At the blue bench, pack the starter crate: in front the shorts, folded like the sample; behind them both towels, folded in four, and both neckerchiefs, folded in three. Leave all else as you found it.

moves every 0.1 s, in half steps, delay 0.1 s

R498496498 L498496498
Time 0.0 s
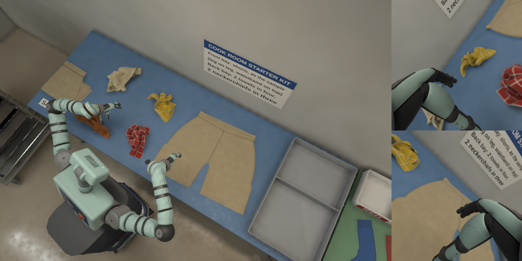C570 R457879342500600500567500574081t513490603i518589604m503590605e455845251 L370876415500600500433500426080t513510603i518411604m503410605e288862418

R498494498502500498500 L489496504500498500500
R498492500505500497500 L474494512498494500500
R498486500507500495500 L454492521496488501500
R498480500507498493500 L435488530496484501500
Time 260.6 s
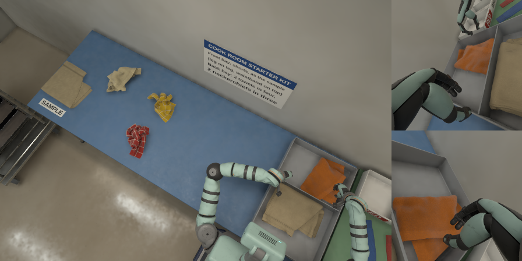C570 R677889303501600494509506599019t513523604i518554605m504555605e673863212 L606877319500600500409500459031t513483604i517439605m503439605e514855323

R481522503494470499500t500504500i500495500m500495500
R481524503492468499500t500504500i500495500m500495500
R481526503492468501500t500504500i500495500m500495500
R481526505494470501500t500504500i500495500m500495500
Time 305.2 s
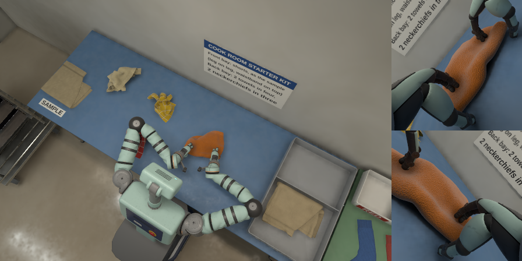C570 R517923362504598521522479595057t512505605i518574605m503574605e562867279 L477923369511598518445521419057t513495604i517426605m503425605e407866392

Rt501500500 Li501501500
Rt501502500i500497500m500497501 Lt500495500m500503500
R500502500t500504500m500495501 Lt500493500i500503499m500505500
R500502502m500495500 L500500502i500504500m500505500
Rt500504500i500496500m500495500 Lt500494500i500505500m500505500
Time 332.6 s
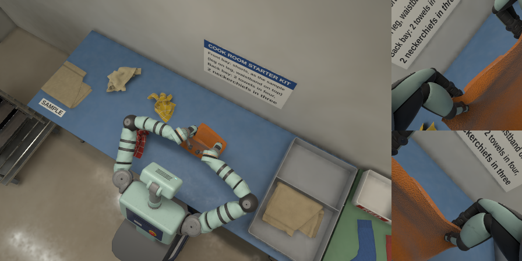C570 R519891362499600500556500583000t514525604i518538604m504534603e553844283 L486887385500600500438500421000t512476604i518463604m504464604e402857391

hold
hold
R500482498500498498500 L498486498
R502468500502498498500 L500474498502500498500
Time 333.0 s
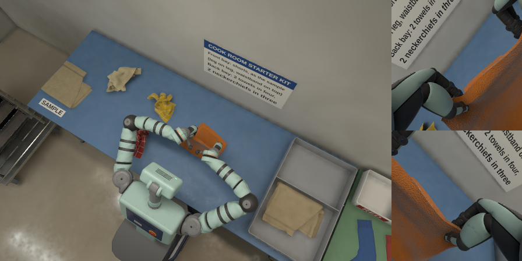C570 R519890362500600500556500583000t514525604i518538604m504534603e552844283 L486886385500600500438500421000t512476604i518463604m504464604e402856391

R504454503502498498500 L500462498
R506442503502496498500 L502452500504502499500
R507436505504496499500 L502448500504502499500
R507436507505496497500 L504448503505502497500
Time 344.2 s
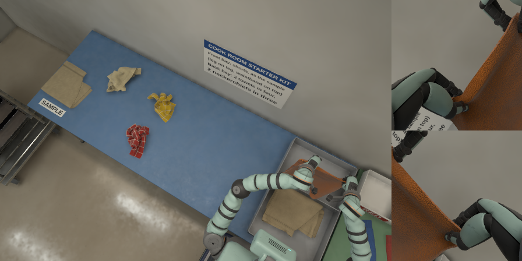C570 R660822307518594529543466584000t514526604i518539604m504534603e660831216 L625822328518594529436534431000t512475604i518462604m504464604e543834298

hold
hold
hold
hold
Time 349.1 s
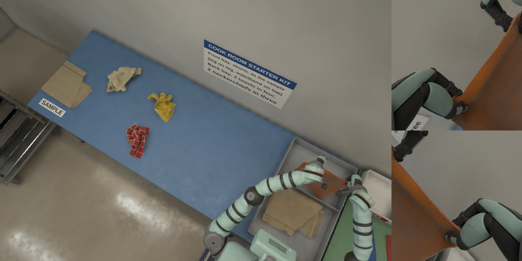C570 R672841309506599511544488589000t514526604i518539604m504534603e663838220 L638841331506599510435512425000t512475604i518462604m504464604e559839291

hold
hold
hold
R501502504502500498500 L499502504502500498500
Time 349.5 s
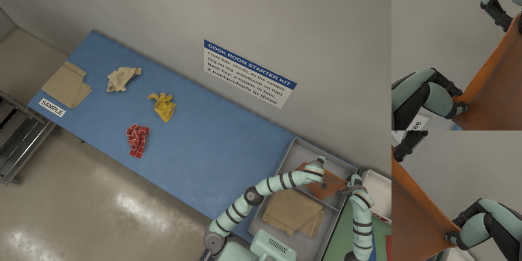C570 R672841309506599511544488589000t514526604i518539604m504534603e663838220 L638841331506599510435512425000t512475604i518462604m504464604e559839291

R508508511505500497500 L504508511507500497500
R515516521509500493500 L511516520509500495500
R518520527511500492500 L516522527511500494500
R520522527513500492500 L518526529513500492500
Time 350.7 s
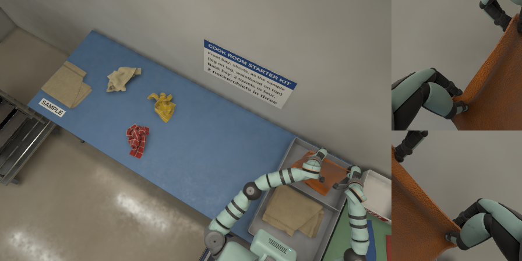C570 R684855327519592533540462583000t514526604i518539605m504534603e669851223 L649855348520592533438538432000t512475604i518462604m504464604e559852298

R514528526513500492500 L512528528511500492500
R516530529511500492500 L513532530511500492500
R519532531511500494500 L515532531511500492500
R517532531511500494500 L515534531511500494500
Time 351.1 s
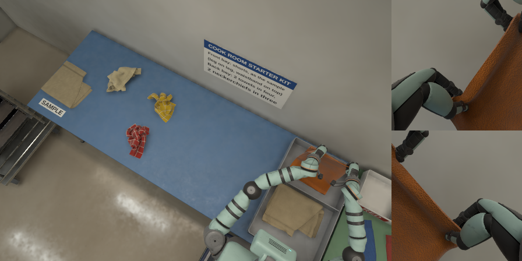C570 R688862334525588541538452579000t514527604i518540605m504534604e669856225 L653862355525587542440548436000t512474604i518462604m504464604e560857300

R516534527511500494500 L512534526511500494500
R513534520511500492500 L509534520511500494500
R506534515511500494500i496476485 L506536515509500493500
R503538509 L499538508
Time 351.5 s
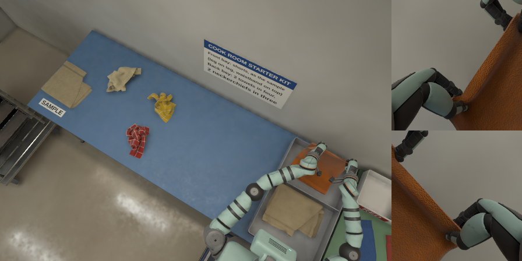C570 R692871341529583548535444575000t514527604i518540605m504534604e669862228 L658871362529583548443555440000t512474604i518461604m504464604e564863298

R500540502 L494542499
R496542497498500500500 L492542497498500502500e497518506
R495544493494500501500e500514502 L491546495495500503500
R493542491493500503500 L491542493495500503500
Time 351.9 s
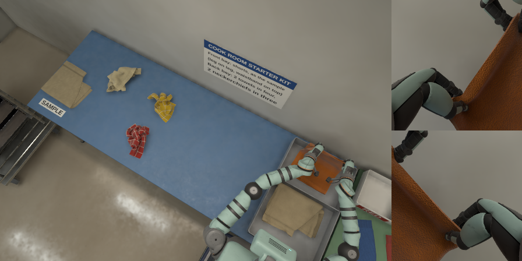C570 R693880342530581550534442574000t514527604i518540605m504534604e670867229 L659880364530582549443557440000t512474604i518461604m504464604e563867300

R493540491493500505500 L489540490493500503500
R492538489489500508500 L488538486487500508500
R486532484482500509500 L485532481482500511500
R484528475480500511500 L480528475482500511500
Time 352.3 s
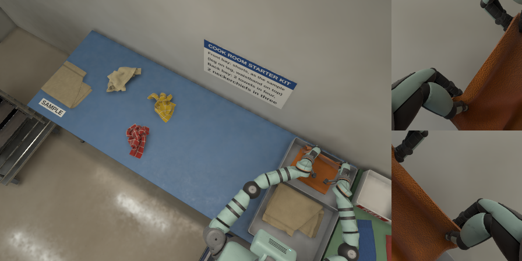C570 R692890341526586545537448577000t514527604i518540605m504534604e671869228 L658890362526586544441551437000t512474604i518461604m504464604e562870302

R480524471480500511500 L476526470482500511500
R480522471482500511500 L478522470480500511500
R480520471482500511500 L478520472480500511500
R482518473480500511500 L480518473480500511500
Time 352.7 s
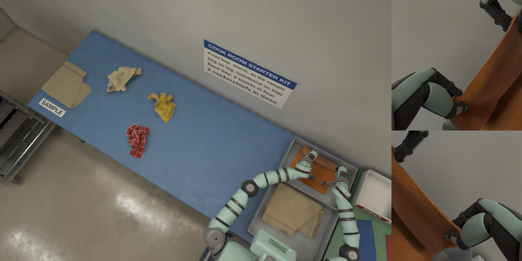C570 R689897335519593532541463584000t514527604i518540605m504534604e672869226 L654897356519593531438536431000t512474604i518462604m504464604e559872304

R484516475480500511500 L482516475480500511500
R484512475480500513500 L482514475482502513500
R484510475482500511500 L482510475482502511500
R485506481485500508500 L483506479485500508500
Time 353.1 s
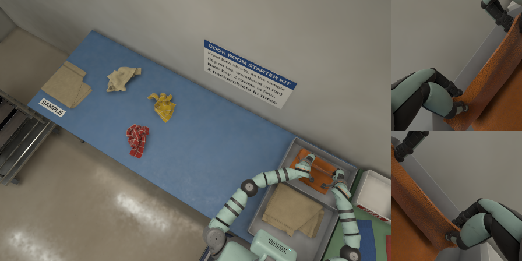C570 R685902329510598518543480588000t514527604i518539605m504534604e673868226 L651902350510598517435520427000t512475604i518462604m504464604e559872305

R490502486489500506500 L486502486489500506500
R493498491 L491500493
R497498495498500502500
hold
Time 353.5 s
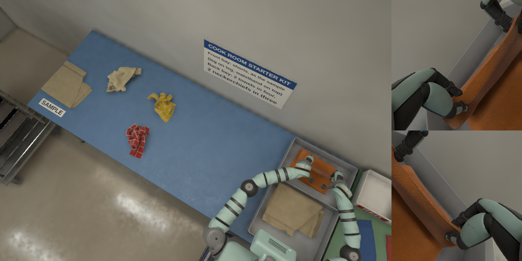C570 R683903326506599510544489589000t514527604i518539605m504534603e672868226 L649903347506599509434511426000t512475604i518462604m504464604e559872304

hold
L494496497
hold
R495500493 L493500495
R492506489502500498500 L489506490502500500500
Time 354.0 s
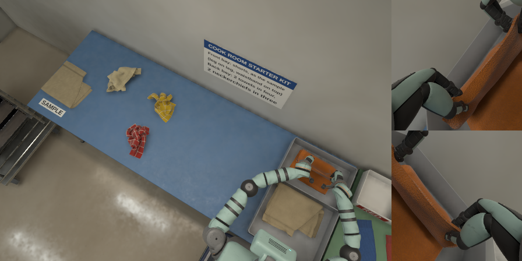C570 R683904326505599509544490589000t514527604i518539605m504534603e672868226 L648903347506599509434511426000t512475604i518462604m504464604e559872305

R488512486505500497500 L484514485504500499500
R487518482505500497500 L480520483505500497500
R485522477505500497500e511504483 L479522480503500496500e475512520
R485520477 L479522480502500498500
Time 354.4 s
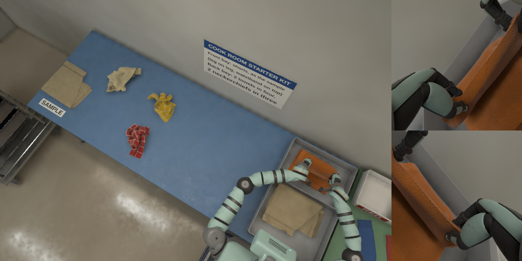C570 R681908323507599512544486589000t514527604i518539605m504534604e675869222 L646907344507599512434514426000t512475604i518462604m504464604e554875308

R485520477504500499500 L481520481505500497500
R487522478505500497500 L483520479505500497500
R488520476505500497500 L483520479504500499500
R488520476 L483520479504500499500
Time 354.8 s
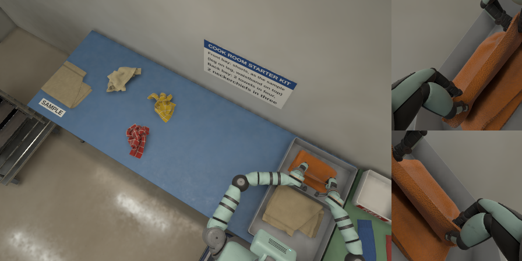C570 R678913318509598516543482588000t514527604i518539605m504534604e678869217 L643913340510598516435518426000t512475604i518462604m504464604e548877312

R489516480502500498500 L484516483502500498500
R492510485503500496500 L488512488502500498500
R495506491 L493504493
R499500496500500500500
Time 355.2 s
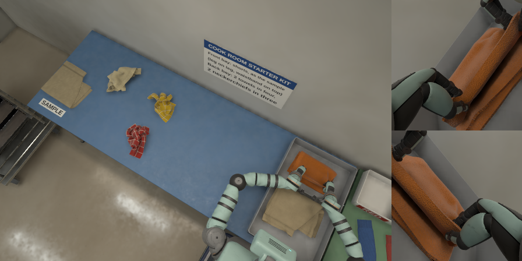C570 R676916315511598518543479588000t514527604i518539605m504534604e679871214 L641917336511598518435521427000t512475604i518462604m504464604e545879314

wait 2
Ri496477486
Rt502523490i498486492m500501498 Lt503473488i498512493m500501497
Rt500502499i500509501m499519502 L494496499t501495498i500488502m499483502
Rt499485501i501527501m499534504 Lt500514500i501473502m500469502
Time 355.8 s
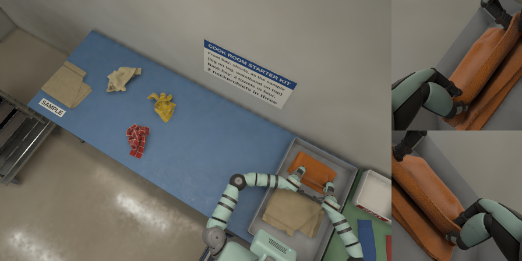C570 R676917315511598518543479588000t514527603i518540605m504536603e680871214 L641917336511598518435521427000t512474604i518461604m504462604e545879314

Rt499480501i500529500m500529502 Lt500519500i500473500m500473501
Rt499480501i499524499m501521499 Lt500520501i499477499
Rt500490500i499511499m502515497 Lt500510500i499489499m500491499
Rt500497500i500503500m501508499 Lt500503500
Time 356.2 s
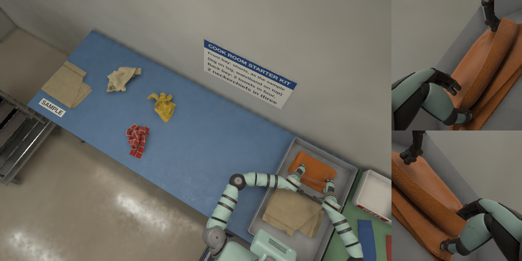C570 R676917315511598518543479588049t513508604i517570605m504570605e680871213 L641917336511598518435521427047t513491604i518430605m503433605e545879314

Rm500501500
Rt500501500i500499500
Rm499497501
R496496497
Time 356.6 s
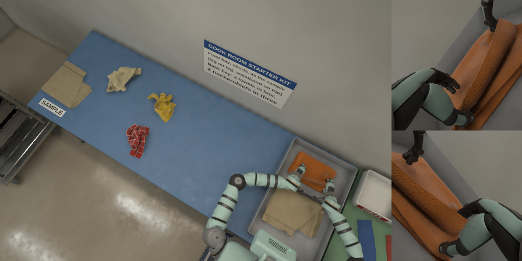C570 R676917315511598518543479588049t513509604i518570605m504571605e680871213 L641917336511598518435521427049t513492604i517430605m503430605e545879314

hold
R496496497 L497496495
R496496497
L496496497
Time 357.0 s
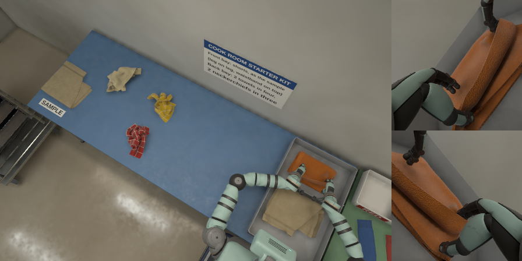C570 R676916315511598518543479588049t513509604i518570605m503570605e680871213 L641916336511598518435521427049t513492604i517430605m503430605e545879314

R497496495 L496496497
hold
L496496497
hold
R496496497 L496496497
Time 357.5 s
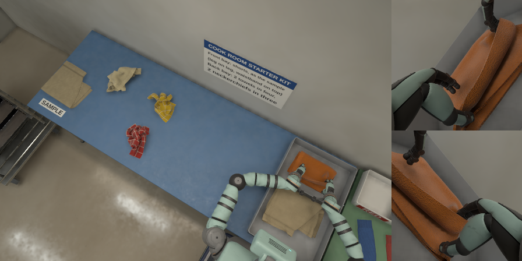C570 R676916314511598518543479588049t513509604i518570605m503570605e680871213 L640916336511598518435521427049t513492604i517430605m503430605e545879314

hold
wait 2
R495496495498500500500 L495496493498500500500
R491496491498500502500 L492496489498500502500
R490492486495500503500 L490492486497500504500
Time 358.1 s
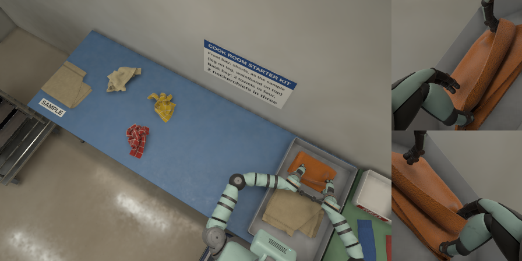C570 R675916313510598517543480588049t513509604i518570605m503570605e680871212 L640916335510598517435520427049t513492604i517430605m503430605e544879314

R489488482495500503500 L488490484495500503500
R488486484495500503500 L488486484493500503500
R492484489493500503500 L492482489493500503500
R495474493493500503500 L493474493493500503500
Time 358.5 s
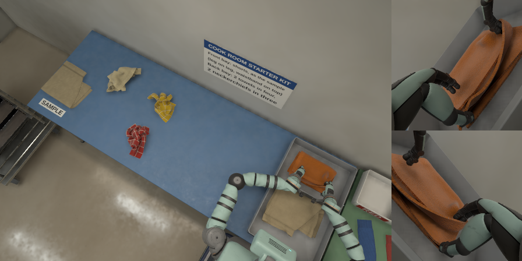C570 R674915310508599515544483588049t513509604i518570605m503570605e680869211 L638915332508599514434516426049t513492604i517430605m503430605e544878314

R495464495493500503500 L495466495493500503500
R495456495493500505500 L495456495493500505500
R495450495493500505500 L495450495493500505500
R495448495493500503500 L495448495493500503500
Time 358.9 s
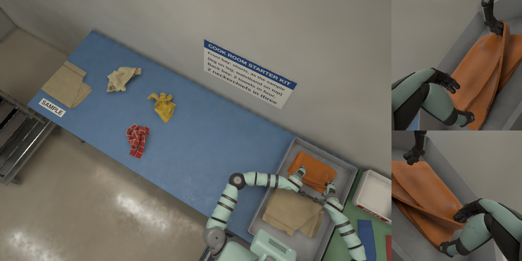C570 R673907309505600509544490589049t513509604i518570605m503570605e679864211 L637907331505600508434509426049t513492604i517430605m503430605e545872313

R493448493493500503500 L493448493495500503500
R491446491 L487446492495500503500
R490446486496500501500 L483446491
R490444484495500503500 L481444489496500501500
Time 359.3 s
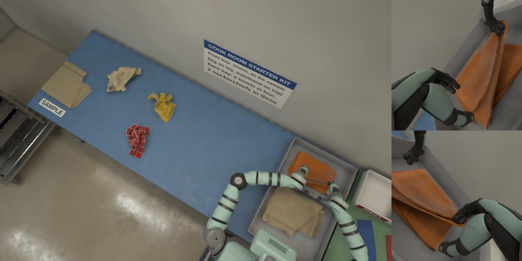C570 R672897308503600505544494590049t513509604i518570605m503570605e678860212 L636897330503600505434505425049t513492604i517430605m503430605e545868313

R488440484 L478442486495500503500e493466495
R485438481496500501500 L476438488
R485438479496500501500 L474438488498500502500
R489448482498500502500e490474500 L476448488496500501500
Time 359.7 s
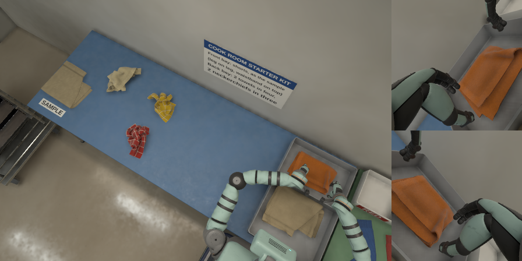C570 R670885304501600502544498590049t513509604i518570605m503570605e677854210 L632885327501600502434502425049t513492604i517430605m503430605e543860312

R490462486498500502500 L481462491
R493478493 L491480495
L496490497
hold
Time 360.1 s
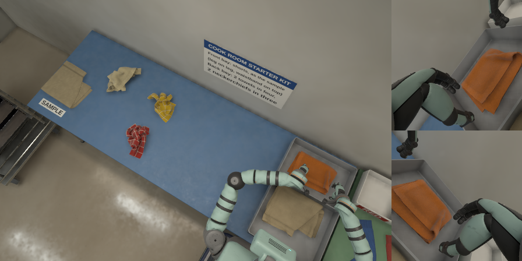C570 R668877301500600501544500590049t513509604i518570605m503570605e675850209 L628877325501600500434501425049t513492604i517430605m503430605e541855312

hold
hold
hold
L496498499
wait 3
L496496497 B500501500
B500503500
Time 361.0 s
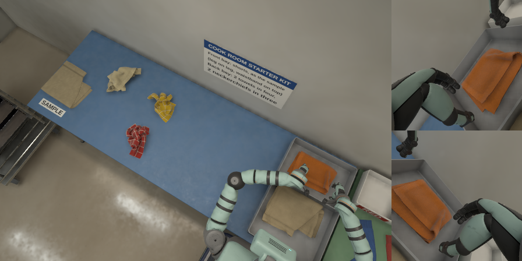C570 R668877301500600500544500590049t513509604i518570605m503570605e675850209 L628877326500600500434501425049t513492604i517430605m503430605e541855312

B500507500
B500512500
B500516500
B500519500
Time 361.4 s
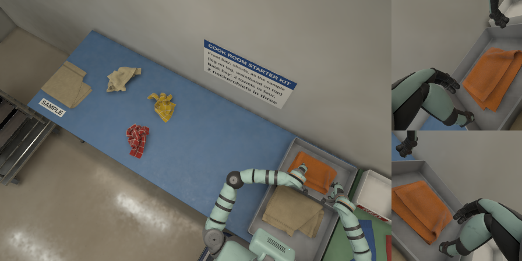C570 R666877303500600501544500590049t513509604i518570605m503570605e673850211 L626877327500600501434501425049t513492604i517430605m503430605e538855313

B500523501
R498496498 B500527501
B500531500
B500534500
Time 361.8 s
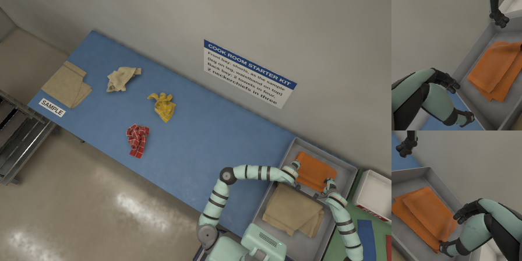C570 R657877308500600501544500590049t513509604i518570605m503570605e664850216 L617877332500600501434501425049t513492604i517430605m503430605e529855319

B500537500
B500541501
B500544501
B500547501
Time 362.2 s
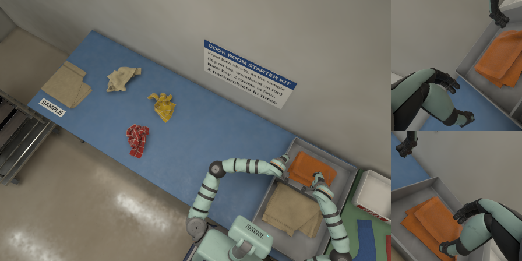C570 R641877318500600501544500590049t513509604i518570605m503570605e646850228 L601877342500600501434501425049t513492604i517430605m503430605e511855330

B500550501
B499553500
B499556500
B500559501
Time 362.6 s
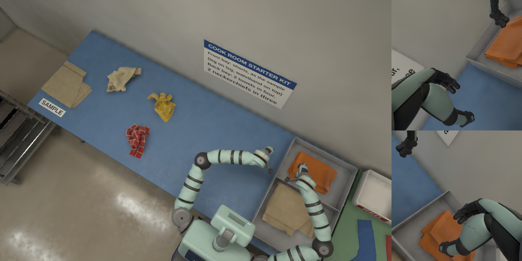C570 R624877329500600500544500590049t513509604i518570605m503570605e631850237 L584877353500600500434501425049t513492604i517430605m503430605e496855339

B500561501
B500563501
B500565501
B500567501
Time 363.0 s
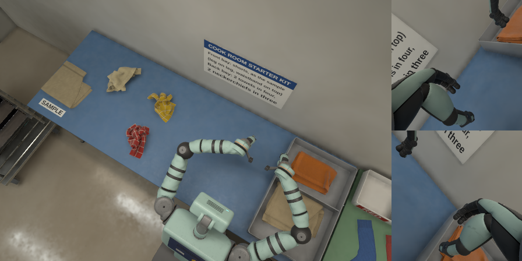C570 R600877343500600500544500590049t513509604i518570605m503570605e608850251 L560877367500600500434501425049t513492604i517430605m503430605e473855353

B500568501
B500569501
B500571501
B500573501
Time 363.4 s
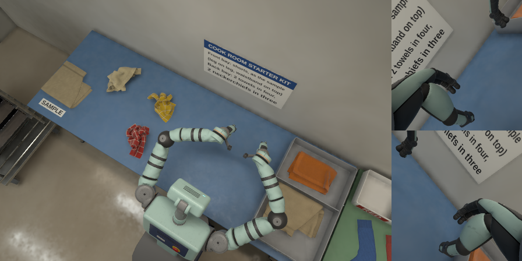C570 R574877359500600501543500590049t513509604i518570605m503570605e583850267 L534877383500600501434501424049t513492604i517430605m503430605e447855369

B499573501
B499574501
B500575501
B500575500
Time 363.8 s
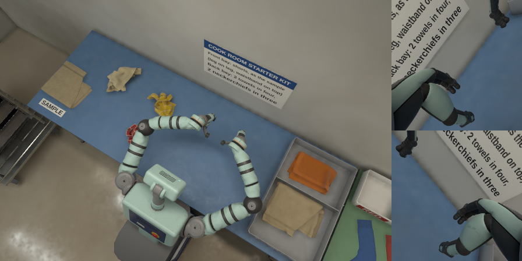C570 R546877377500600500543500590049t513509604i518570605m503570605e555850285 L506877400500600500435501424049t513492604i517430605m503430605e418855385

B500574501
B500574501
B500574501
B500573501
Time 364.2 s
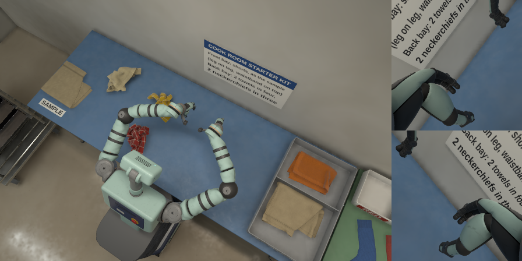C570 R517877394500600500543500590049t513509604i518570605m503570605e526850302 L477877418500600500435501424049t513492604i517430605m503430605e390855403

B500573501
B499572501
B499570501
B500569501
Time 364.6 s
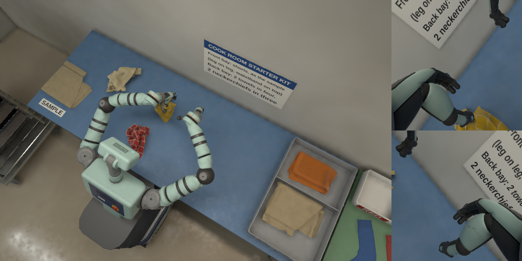C570 R489877411500600500543500590049t513509604i518570605m503570605e498850319 L449877435500600500435501424049t513492604i517430605m503430605e362855419

L498496498500500502500 B500568501
B500565501
L498498498 B500563500
B500562500
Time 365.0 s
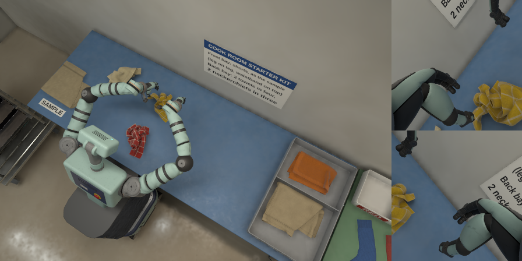C570 R460877429500600500542500591049t513509604i518570605m503570605e466850338 L419877452500600500435500424049t513492604i517430605m503430605e330855438

B500560501
B500556501
B500553501
B500552501
